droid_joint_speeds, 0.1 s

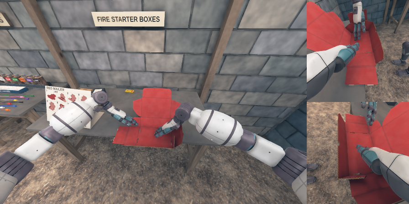R joints 75 39 -68 106 68 -79 4, 591 -77 822, -31 -26 -91, 47 80 -39, 36, tips 73 128 92, 38 177 120, 8 192 123. L joints 58 48 -35 93 86 -88 -36, 633 294 855, -32 7 -94, -34 92 18, 33, tips 73 -128 92, 38 -178 120, 5 -184 131. Torso joints 480. Base. Camera 200 8 1456, 78 7 -62, 10 -100 0

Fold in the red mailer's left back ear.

[-0.05, 0.02, -0.01, -0.04, -0.03, 0.07, -0.06, 0.71, 0.000, 0.000, 0.000, 0.000, 0.000, 0.000, 0.000, 0.000, 0.000, 0.20, 0.13, -0.12, -0.45, 0.06, 0.09, -0.85, 0.70, 0.000, 0.000, 0.000, 0.000, 0.000, 0.000, 0.000, 0.000, 0.000, -0.010, 0.000, 0.000, 0.00]
